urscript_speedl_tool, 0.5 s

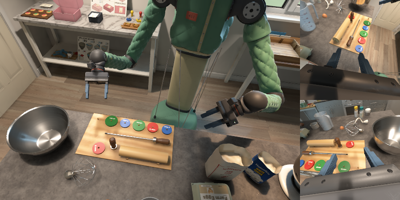R -231 645 579, 5 47 -88, -100 -4 -8, 78. L 282 624 438, -80 60 -7, -5 5 100, 50. Camera 824, 4 75 66, 100 -5 0

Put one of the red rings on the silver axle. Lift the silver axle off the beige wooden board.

speedl(in_tool([-0.005, -0.011, 0.236, 0.10, -0.36, 0.00]), a=5) # right
rq_move(74) # right
speedl(in_tool([0.020, -0.006, 0.225, -0.21, -0.50, 0.16]), a=5) # left
rq_move(139) # left
